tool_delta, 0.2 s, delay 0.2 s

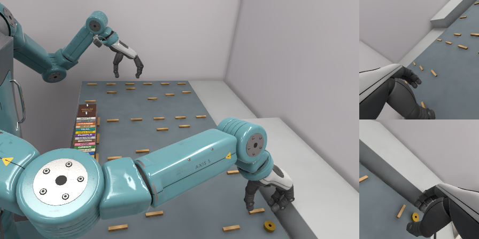R 231 442 382, 0 100 -1, 99 0 15, 39, tips 15 20 125, 24 74 125, 7 74 125. L -172 409 975, 0 100 0, -97 0 -24, 66, tips 15 -7 124, 21 -87 126, 4 -87 125. Base. Camera 512, 5 52 85, 99 -10 0

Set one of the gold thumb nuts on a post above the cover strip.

R480522513500501501501t500500500i500500500m500500500 L500500500500500500499t500500500i500500500m500500500
